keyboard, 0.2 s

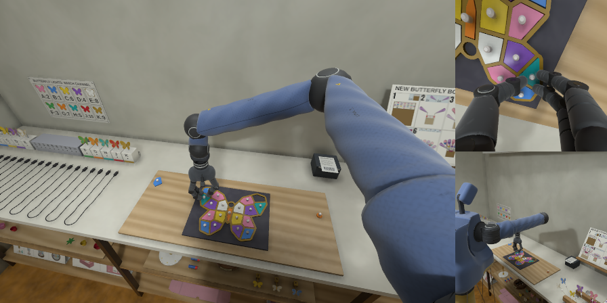R -107 740 616, 0 100 0, -100 0 -8, 12, tips 0 -18 176, 15 19 178, -15 13 177. Head -17 38. Camera 788, 0 62 78, 100 0 0

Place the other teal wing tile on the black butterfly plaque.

> r6 z2
